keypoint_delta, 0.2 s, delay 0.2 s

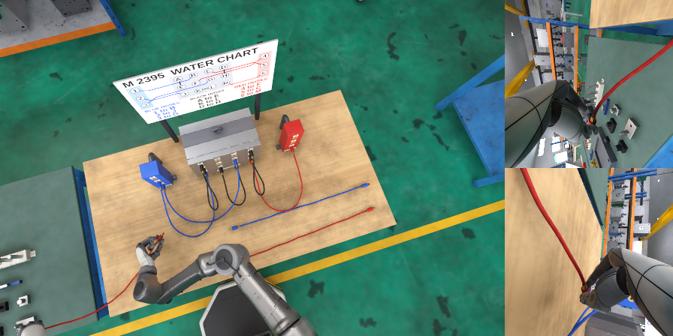R -387 1292 10, 40 64 65, -85 0 52, 2, tips 17 38 134, 17 64 136, 7 49 68, -11 47 60. L -784 1165 -315, -75 64 -17, 22 0 -98, 2, tips 17 -38 134, 17 -64 136, 7 -49 68, -11 -47 60. Base. Camera 1350, 1 97 24, 100 -1 0

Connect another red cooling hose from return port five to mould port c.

R520447507493499506500498501t504532486i507465483m500500500r500499500 L520495582491499534499499526t509475490i505526488m500500500r500500500 B500500500
